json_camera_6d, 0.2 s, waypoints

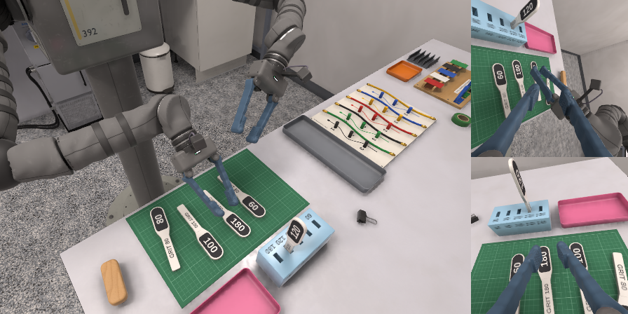R -25 114 646, 51 86 8, -73 48 -49, 28. L 24 -58 642, -39 91 -13, -66 -37 -66, 38. Camera 650, 5 -67 -74
{"right": {"position": [-0.025, 0.114, 0.646], "rotation": [0.456, -0.186, -0.870, -0.731, 0.479, -0.486], "gripper": 0.028}, "left": {"position": [0.024, -0.058, 0.642], "rotation": [0.645, 0.169, -0.745, -0.660, -0.368, -0.655], "gripper": 0.038}}

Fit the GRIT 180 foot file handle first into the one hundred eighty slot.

{"right": {"position": [-0.039, 0.107, 0.694], "rotation": [0.481, -0.165, -0.861, -0.716, 0.492, -0.495], "gripper": 0.028}, "left": {"position": [0.056, -0.058, 0.628], "rotation": [0.704, 0.303, -0.642, -0.567, -0.305, -0.766], "gripper": 0.038}}
